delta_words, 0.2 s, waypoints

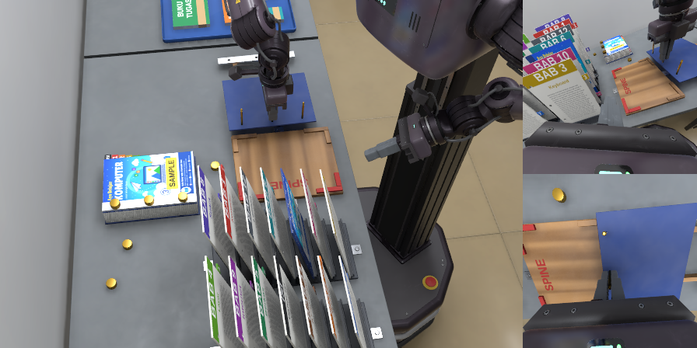R 31 1175 1015, 0 100 0, -14 0 99, 5. L 237 1079 818, -86 51 -9, 12 36 93, 0. Base. Camera 1252, 0 82 58, 100 0 0

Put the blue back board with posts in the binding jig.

R right 12 near 51 tipaway 0 close 5 L near 1 B500500500
